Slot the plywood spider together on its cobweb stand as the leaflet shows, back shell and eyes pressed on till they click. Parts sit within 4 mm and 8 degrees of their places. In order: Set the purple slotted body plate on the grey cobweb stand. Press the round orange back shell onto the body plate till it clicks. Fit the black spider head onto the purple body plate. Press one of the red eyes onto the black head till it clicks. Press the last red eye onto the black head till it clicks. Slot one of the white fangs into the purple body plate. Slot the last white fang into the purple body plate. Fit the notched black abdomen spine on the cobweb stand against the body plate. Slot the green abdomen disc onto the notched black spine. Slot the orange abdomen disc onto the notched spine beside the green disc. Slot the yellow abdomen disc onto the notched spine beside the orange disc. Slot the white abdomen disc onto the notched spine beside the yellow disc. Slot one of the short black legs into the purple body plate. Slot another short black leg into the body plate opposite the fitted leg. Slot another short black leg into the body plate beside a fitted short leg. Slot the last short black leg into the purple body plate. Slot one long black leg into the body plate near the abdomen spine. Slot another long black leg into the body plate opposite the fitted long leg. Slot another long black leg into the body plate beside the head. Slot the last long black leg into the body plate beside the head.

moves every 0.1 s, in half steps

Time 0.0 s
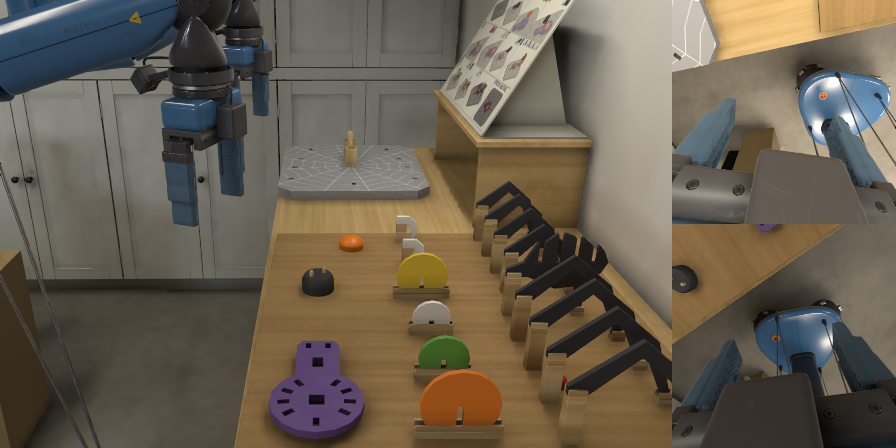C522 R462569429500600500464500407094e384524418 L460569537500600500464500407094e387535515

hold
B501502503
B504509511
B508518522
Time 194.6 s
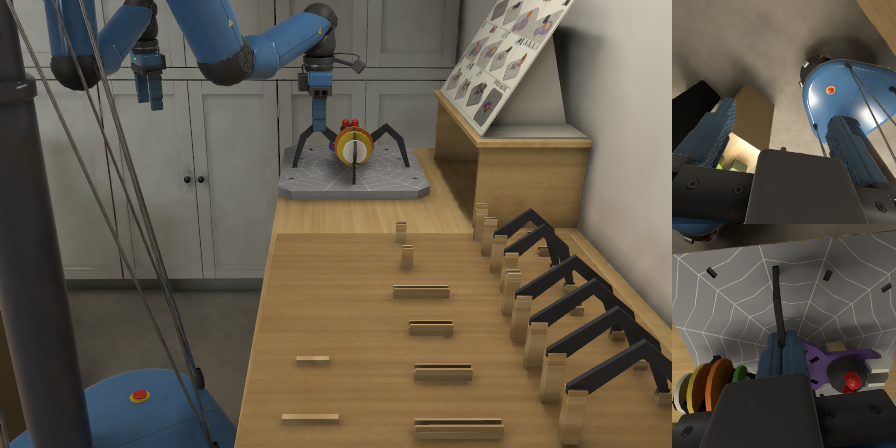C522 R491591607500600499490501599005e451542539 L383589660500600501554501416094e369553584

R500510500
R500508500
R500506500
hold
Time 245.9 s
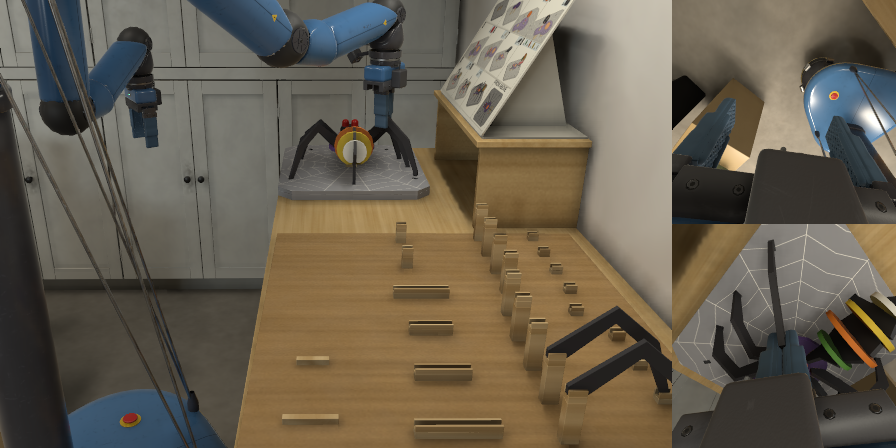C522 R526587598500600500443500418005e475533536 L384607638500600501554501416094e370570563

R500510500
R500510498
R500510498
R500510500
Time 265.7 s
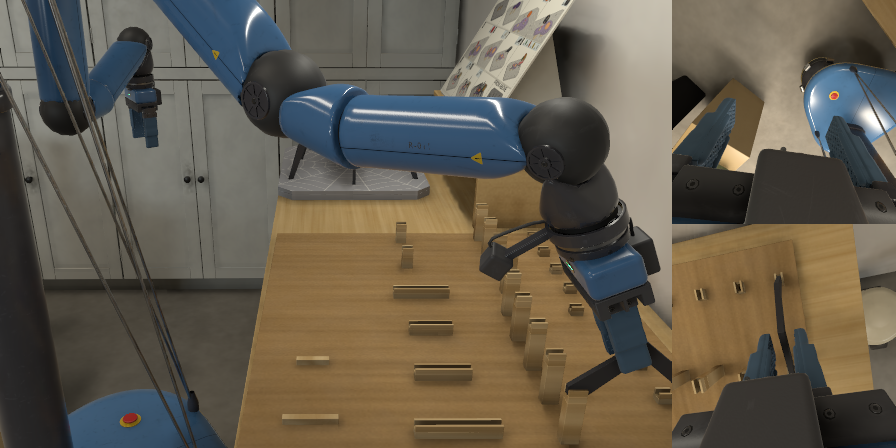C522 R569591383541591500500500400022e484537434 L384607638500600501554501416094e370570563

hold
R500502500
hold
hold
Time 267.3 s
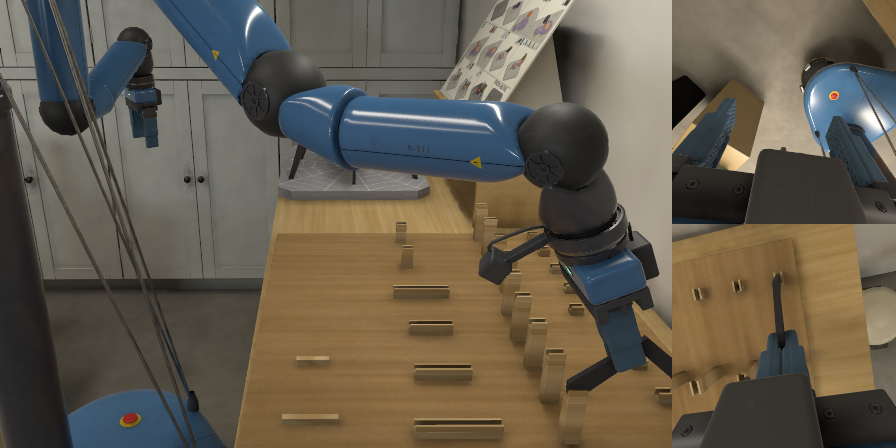C522 R569590383541591500500500400005e484537434 L384607638500600501554501416094e370570563

R497434508
R493414515
R484418534500498500500
R474438552500496500500
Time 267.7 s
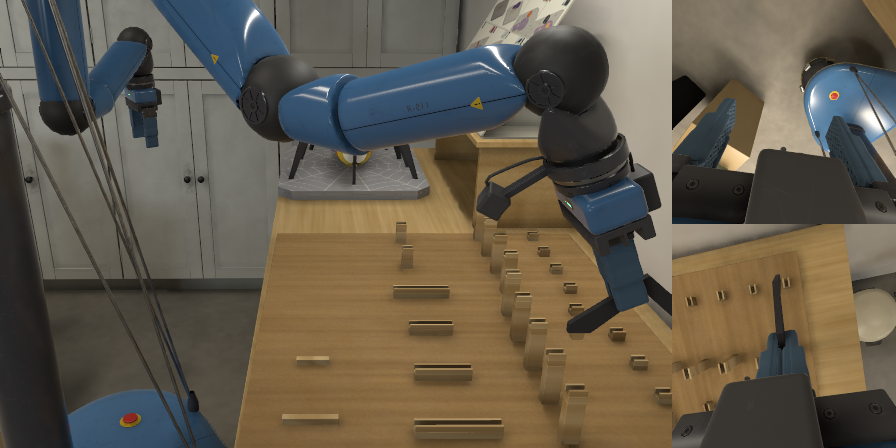C522 R567574387541591500500499400005e483539436 L384607638500600501554501416094e370570562

R464464575502492500500
R456484596502490502500
R450496609502490502500
R445498614502488500500
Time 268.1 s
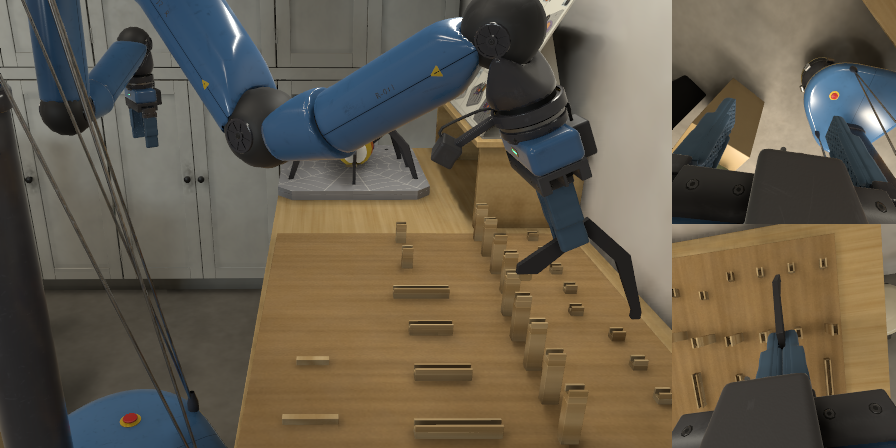C522 R558569406540591502506499400005e475551446 L384607638500600501554501416094e370570562

R446498618502488500500
R450498619502486500500
R454500620500484500500
R458500622500484498500
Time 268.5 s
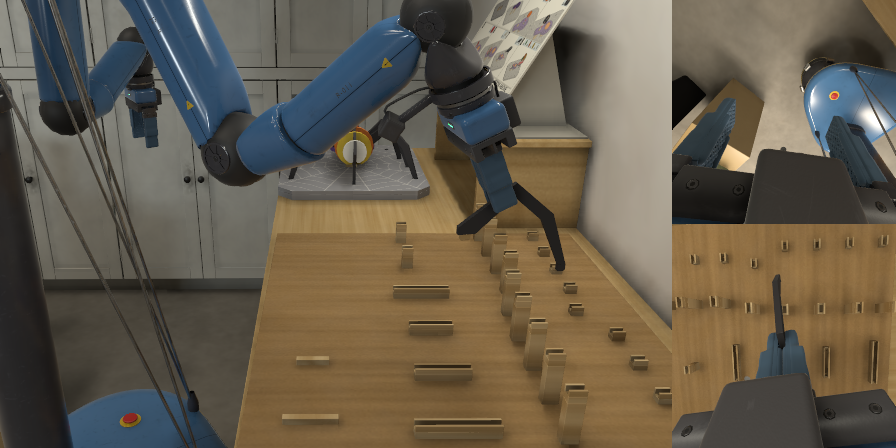C522 R547568432541591506516499401005e465561460 L384607638500600501554501416094e370570562

R461498625499484496500
R467498626499484494500
R471498627501484496500
R476498626500482498500
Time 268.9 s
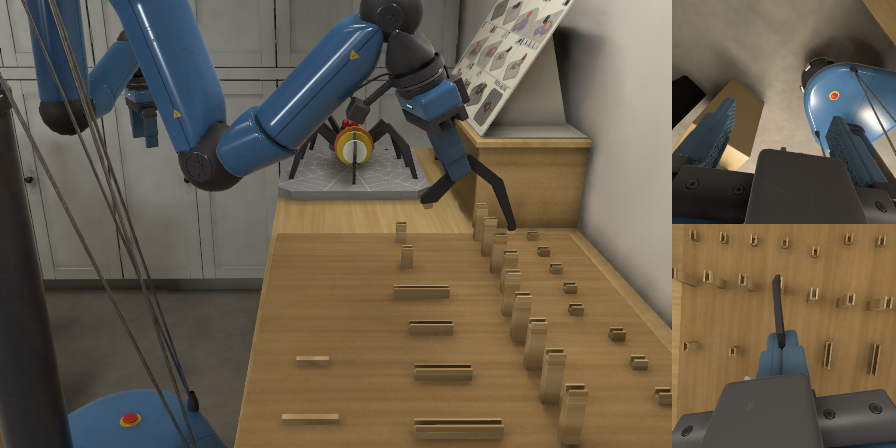C522 R539568460543590510527497404005e455566471 L384607638500600501554501416094e370570562

R481498629502482498500
R483498629502482498500
R485498629502480500500
R487498630504480501500
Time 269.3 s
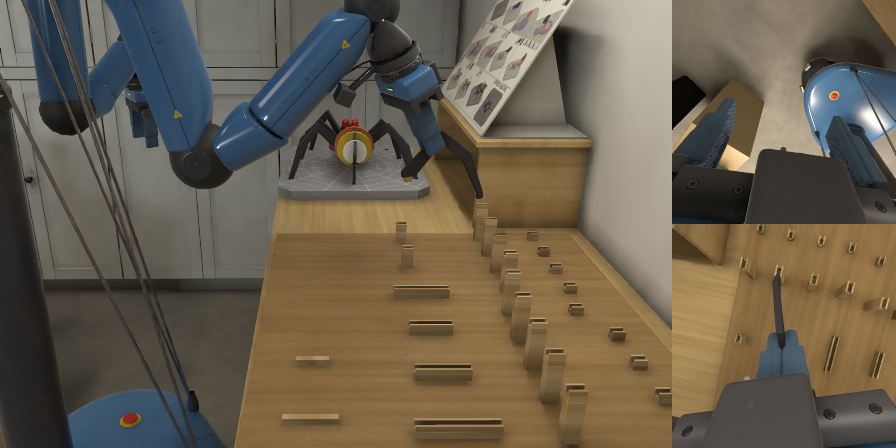C522 R536567485543589515538497408005e451568479 L384607638500600501554501416094e370570562

R487496630504482501500
R487496630502482502500
R487496630501480504500
R487498630501480504500
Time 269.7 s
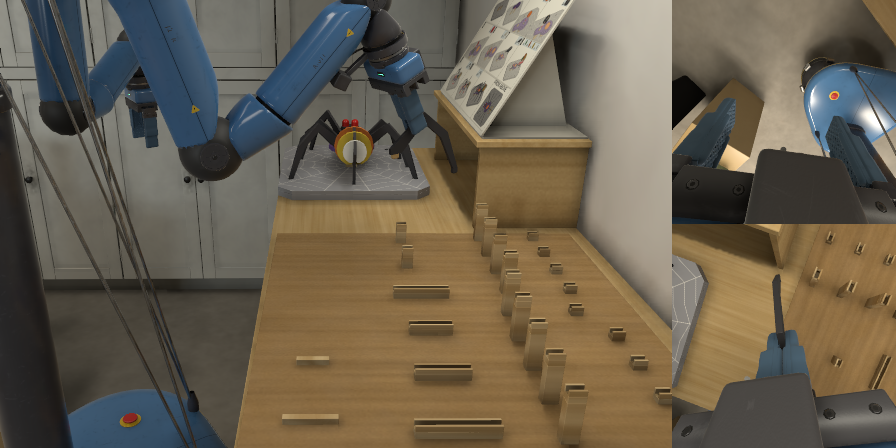C522 R532567517538590522553498415005e453567486 L384607638500600501554501416094e370570562

R487498630501482504500
R485496629499482504500
R485496629499482504500
R485496629501482504500
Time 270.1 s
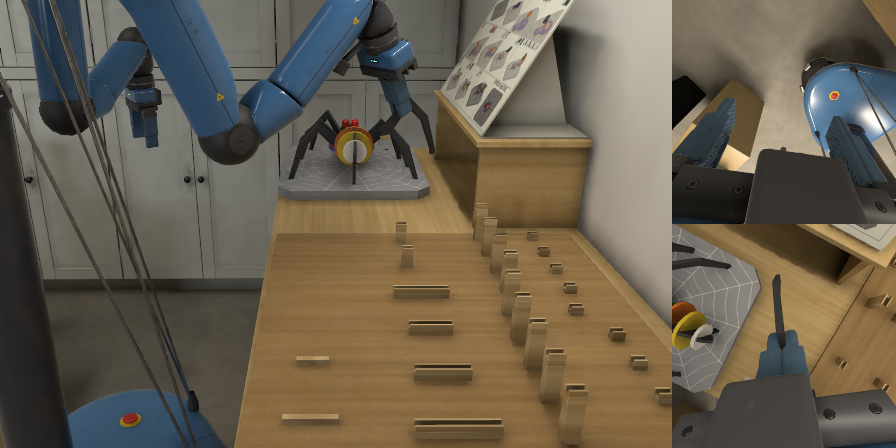C522 R530566541533591525562499422005e459564497 L384607638500600501554501416094e370570562

R487496630502484502500
R487496630500484500500
R485498629500484500500
R485496629502486498500
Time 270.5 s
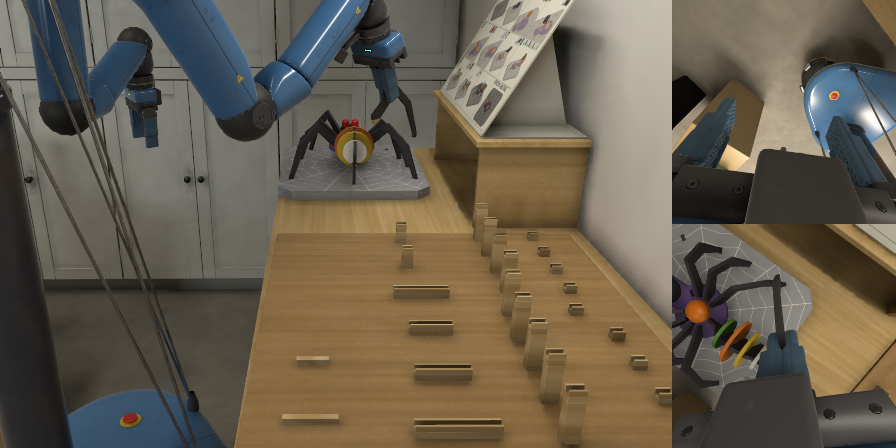C522 R526566573528592529572500431005e463557511 L384607638500600501554501416094e370570562

R487496630502486498500
R487496628502486500500
R486496625502488500500
R486496622502490500500
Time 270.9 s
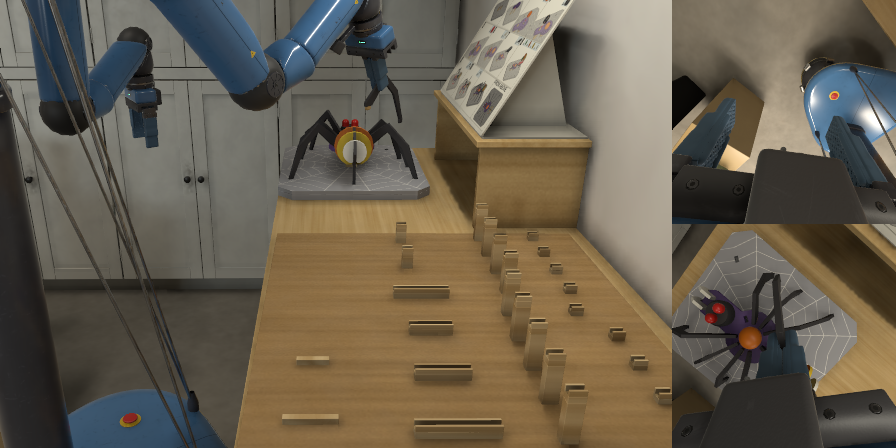C522 R524565598525592531578500437005e466548526 L384607638500600501554501416094e370570562

R489504608502490498500
R490514590502492498500
R492540568502494500500
R494562548
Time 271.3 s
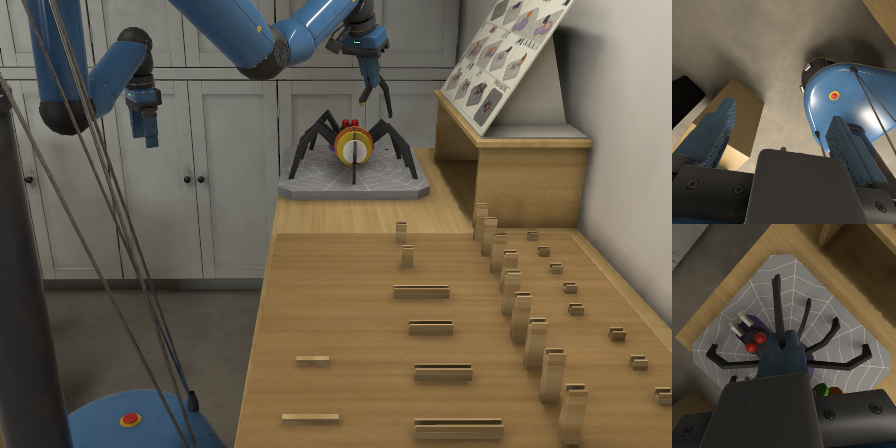C522 R521569621523592533582500443005e467538537 L384607638500600501554501416094e370570562

R497574530
R499574516
R499558506
R500538502
